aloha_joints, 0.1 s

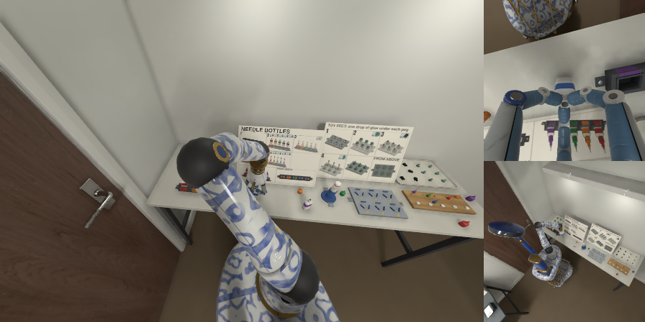R joints -51 42 -67 124 52 51 -78, 428 -16 846, -1 0 -100, 87 50 -1, 9, tips 0 -12 132, 12 7 132, -11 6 132. Torso joints 485. Base. Camera 18 135 1509, 67 -14 -73, -20 -98 0
[-0.897, 0.733, -1.171, 2.167, 0.914, 0.889, -1.364, 0.07, 0.000, -0.012, 0.132, 0.012, 0.007, 0.132, -0.011, 0.006, 0.132, 0.485, 0.000, 0.000, 0.000]

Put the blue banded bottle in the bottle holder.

[-0.915, 0.722, -1.190, 2.160, 0.893, 0.904, -1.343, 0.00, 0.000, -0.003, 0.126, 0.000, 0.000, 0.122, 0.001, -0.001, 0.122, 0.485, 0.000, 0.000, 0.000]
